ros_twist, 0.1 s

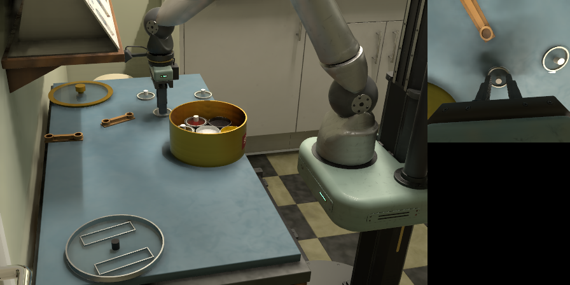R 481 -202 861, 0 0 -100, 1 -100 0, 30. Base. Camera 638 1080 1452, -20 -86 -48, -98 22 2

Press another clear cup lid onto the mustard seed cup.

twist: {linear: {x: 0.000, y: 0.000, z: 0.000}, angular: {x: 0.00, y: 0.00, z: 0.00}}
gripper: {position: 0.030}
cmd_vel: {linear: {x: 0.000, y: 0.000}, angular: {z: 0.00}}
